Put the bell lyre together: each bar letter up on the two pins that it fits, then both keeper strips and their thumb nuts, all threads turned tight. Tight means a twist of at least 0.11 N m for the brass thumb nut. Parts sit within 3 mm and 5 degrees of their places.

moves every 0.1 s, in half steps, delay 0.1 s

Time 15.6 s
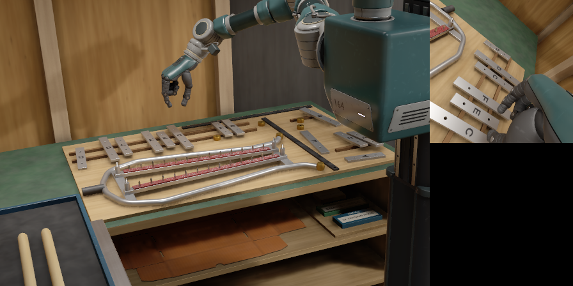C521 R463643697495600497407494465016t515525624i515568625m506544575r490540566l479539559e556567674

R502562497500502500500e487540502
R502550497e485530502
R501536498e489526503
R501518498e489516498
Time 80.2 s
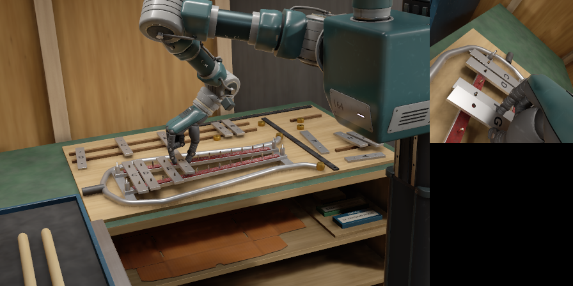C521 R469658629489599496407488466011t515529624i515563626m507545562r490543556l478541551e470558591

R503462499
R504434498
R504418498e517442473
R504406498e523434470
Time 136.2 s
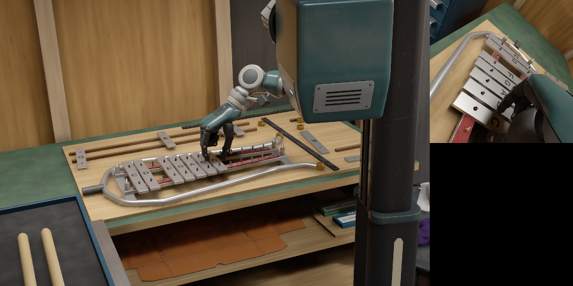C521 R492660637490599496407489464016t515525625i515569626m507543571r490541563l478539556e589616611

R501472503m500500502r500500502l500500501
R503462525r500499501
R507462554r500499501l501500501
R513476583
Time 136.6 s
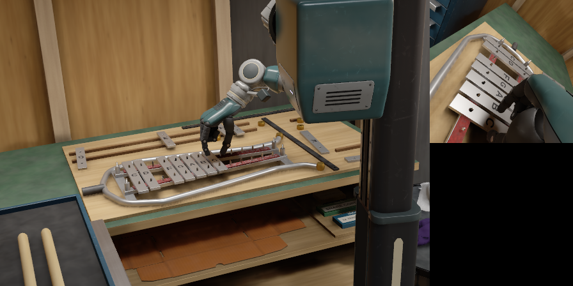C521 R492655640490599496407489464016t515525625i515569626m506543574r490541566l478540559e589614615

R517490602501500498500
R518498612502500497500
R517498614502500497500
R517498611500500496500
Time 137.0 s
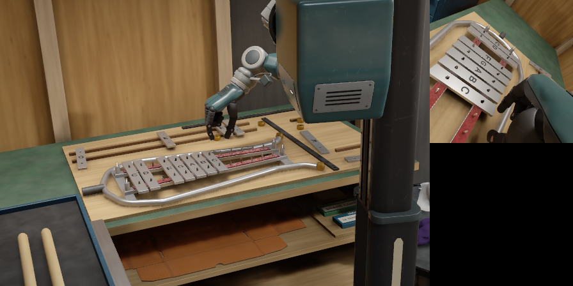C521 R496653661491600496407490464016t515525625i515569626m506543574r490540566l479539559e584610626

R518498612500500496500
R518498612503502495500
R518500612
R518500612503502495500
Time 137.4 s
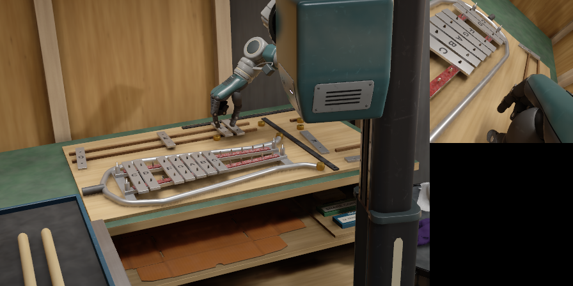C521 R500653684493600497407493464016t515525625i515569626m506543574r490540566l479539559e575606637

R518500609
R515512598502500497500
R512530580502500497500
R510540548
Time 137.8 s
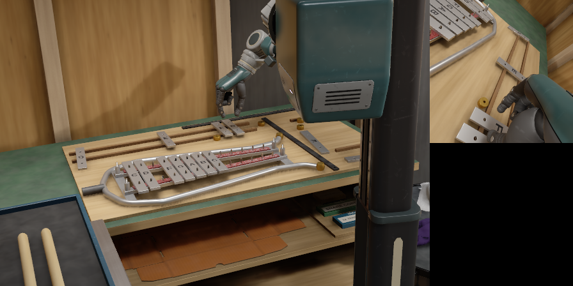C521 R503654704495600497407494465016t515525625i515569626m506543574r490540566l479539559e565601646

R505540519
R502528501
hold
hold
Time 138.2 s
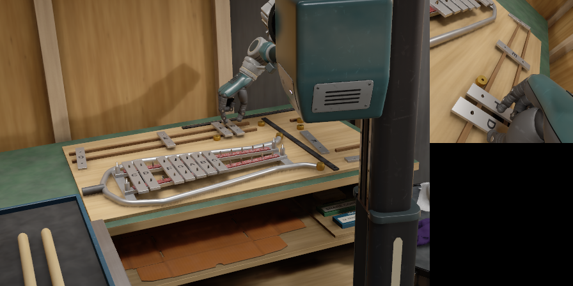C521 R504661711496600497407495465016t515525625i515569626m506543574r490540566l479539559e556600649

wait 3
R500498496
hold
hold
R502510497
R505520496499502502500
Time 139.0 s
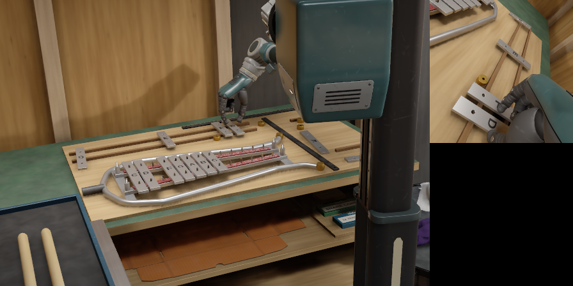C521 R504661711496600498407495465016t515525625i515569626m506543574r490540566l479539559e556600649

R505522496
R502516497501500503500
R499508497
hold
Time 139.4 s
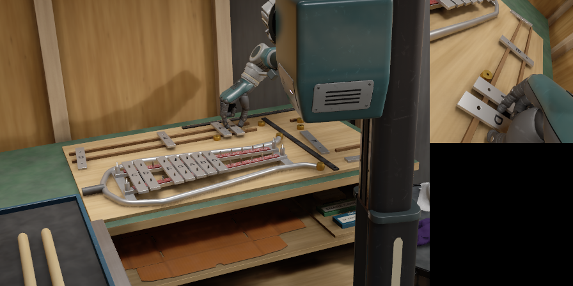C521 R505666711494600498406494465016t515525625i515569626m506543574r490540566l479539559e555601649

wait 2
Rt500506500i500494500
hold
Rt500506500i500493500
Rt500503499i500495499
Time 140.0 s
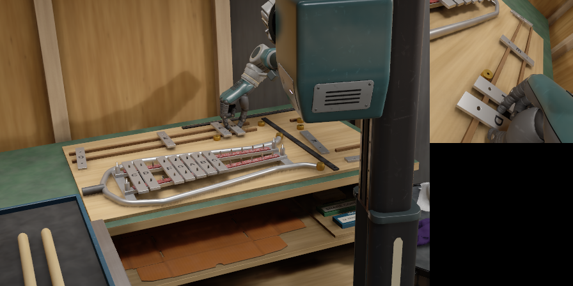C521 R505666711494600498407494465011t515528625i515566626m506543574r490540566l479539559e555601649

Rt500508497i501490497m500501499r500500498l500500499
Rt501514496i502485495m500500497r500500497l500500497
Rt501516495i502485495m500500497r500500497
Rm500500497r500500497l501500498
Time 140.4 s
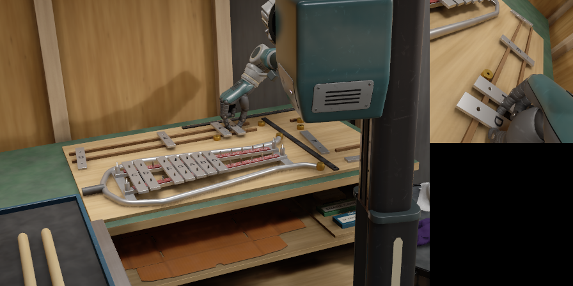C521 R505666711494600498406494465010t515529624i515563626m507543571r490540563l479540557e555601649

Rm500500497r500500497l501501498
Rm500500497r500500497l501501498
hold
R500496496t501514496m500500497r500500497l500500498
R500482496
